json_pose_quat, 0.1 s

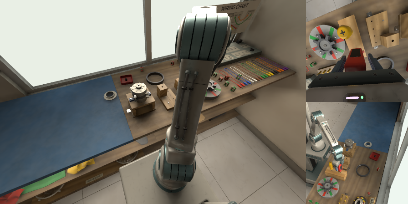R 454 -308 168, -1 0 -100, 23 97 -1, 68. Camera -6 119 576, 59 -26 -76, -41 -91 0
{"arm": {"position": [0.454, -0.308, 0.168], "rotation": [0.005, -0.116, -0.993, 0.002], "gripper": 0.068}}

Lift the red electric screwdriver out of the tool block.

{"arm": {"position": [0.454, -0.308, 0.160], "rotation": [0.004, -0.116, -0.993, 0.002]}}
